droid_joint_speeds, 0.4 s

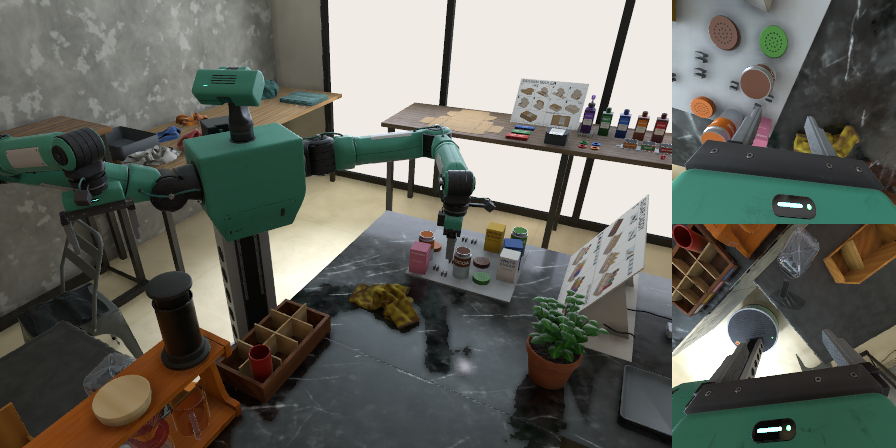R joints 6 114 21 116 -56 102 -147, 384 -428 355, 0 0 -100, 0 -100 0, 110. L joints 97 72 -94 106 -87 92 -102, 535 431 129, 0 -1 -100, 69 -72 1, 64. Torso joints 667. Base. Camera 1383 -400 863, -77 41 -49, 49 87 -3

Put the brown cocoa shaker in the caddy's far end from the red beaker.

[0.00, 0.00, 0.00, 0.00, 0.00, 0.00, 0.00, 0.00, -0.04, 0.18, 0.04, -0.13, -0.04, 0.02, -0.26, 0.41, 0.000, 0.000, 0.000, 0.000]
